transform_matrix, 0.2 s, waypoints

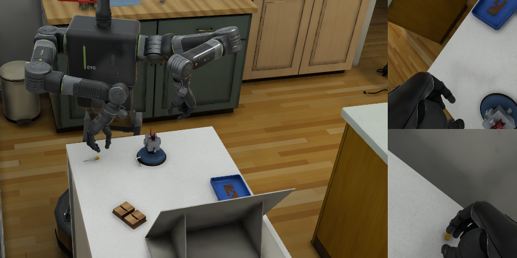R 438 64 65, 1 18 -98, 41 -90 -16, 19, tips 15 30 125, 21 64 125, 4 63 125, -12 64 122, -28 66 110. L 358 329 185, -6 -49 -87, 21 -86 47, 18, tips 15 -24 124, 15 -70 126, 7 -44 74, -10 -40 66, -21 -39 59. Base. Camera 2086 355 1339, -82 2 -57, -3 100 8
right matrix: 0.911 0.411 0.006 0.438 0.404 -0.897 0.178 0.064 0.079 -0.160 -0.984 0.065; gripper: 0.019; thumb: 0.015 0.030 0.125; index: 0.021 0.064 0.125; middle: 0.004 0.063 0.125; ring: -0.012 0.064 0.122; little: -0.028 0.066 0.110
left matrix: 0.976 0.211 -0.061 0.358 0.155 -0.858 -0.490 0.329 -0.156 0.469 -0.869 0.185; gripper: 0.018; thumb: 0.015 -0.024 0.124; index: 0.015 -0.070 0.126; middle: 0.007 -0.044 0.074; ring: -0.010 -0.040 0.066; little: -0.021 -0.039 0.059
base: 0.000 0.000 0.000

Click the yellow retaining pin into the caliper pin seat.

right matrix: 0.986 0.164 0.042 0.438 0.156 -0.977 0.145 0.060 0.065 -0.136 -0.989 0.062
left matrix: 0.976 0.211 -0.061 0.358 0.155 -0.857 -0.492 0.329 -0.156 0.470 -0.869 0.185; thumb: 0.015 -0.023 0.124; middle: 0.006 -0.044 0.074; little: -0.021 -0.040 0.059
